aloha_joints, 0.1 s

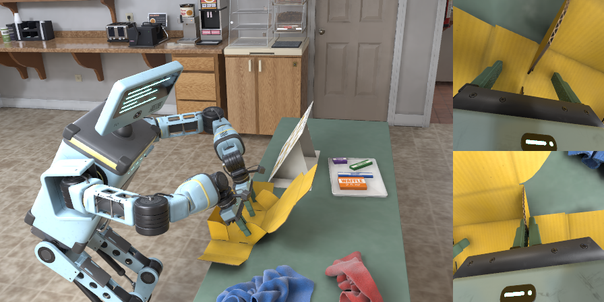R joints 127 30 -100 103 -119 75 -100, 604 -113 56, 51 -1 -86, -1 -100 1, 4. L joints 128 29 -104 98 -107 72 -103, 590 123 17, 33 2 -94, 5 -100 0, 100. Torso joints 307. Base. Camera 837 -1436 952, -20 89 -40, 98 19 -5
[2.232, 0.508, -1.817, 1.717, -1.870, 1.261, -1.803, 0.91, 2.224, 0.522, -1.738, 1.805, -2.074, 1.312, -1.746, 0.04, 0.307, 0.000, 0.000, 0.000]

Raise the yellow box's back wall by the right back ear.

[2.214, 0.506, -1.832, 1.718, -1.904, 1.241, -1.781, 0.91, 2.218, 0.504, -1.730, 1.756, -2.025, 1.315, -1.772, 0.04, 0.307, 0.000, 0.000, 0.000]
